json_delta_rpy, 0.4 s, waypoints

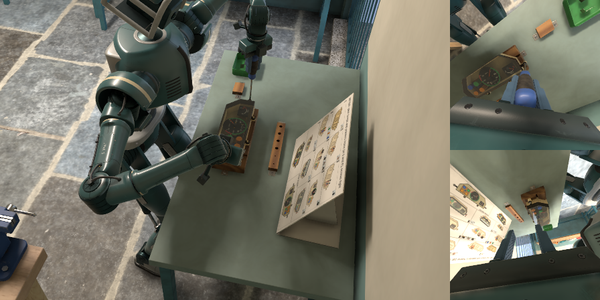R 383 -230 251, 0 67 -74, -100 1 0, 42. L 309 206 223, -2 0 -100, 58 81 -1, 29. Base. Camera 668 -1096 1256, -22 64 -74, 93 35 3

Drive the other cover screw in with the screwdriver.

{"right": {"position": {"x": 0.1, "y": 0.1, "z": 0.4}}, "left": {"position": {"x": 0.3, "y": 0.2, "z": -2.0}, "rotation": {"roll": 0.3, "pitch": -0.2, "yaw": -54.0}, "grip": 0.00}, "base": {"forward": 0.0, "left": -0.2, "turn_left": 0.0}}
